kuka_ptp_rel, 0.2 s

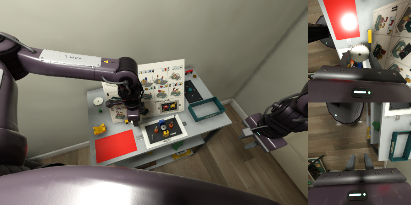R joints 120 78 -126 132 -81 0 25, 339 -304 191, 0 0 -100, 89 46 0, 26. L joints 94 39 -111 114 -72 -5 87, 402 142 127, 0 1 -100, 97 23 0, 56. Torso joints 839. Base. Head 9 56. Camera 126 11 689, 56 9 -83, 16 -99 0

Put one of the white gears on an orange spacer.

R: PTP_REL {A1 -0.31, A2 -0.02, A3 -0.16, A4 -0.07, A5 0.32, A6 -0.34, A7 -0.07}
L: PTP_REL {A1 -2.34, A2 -8.33, A3 1.80, A4 -3.37, A5 -0.49, A6 -0.42, A7 11.36}
L: GRIP(46.0)
SET_torso({t1 2.1})
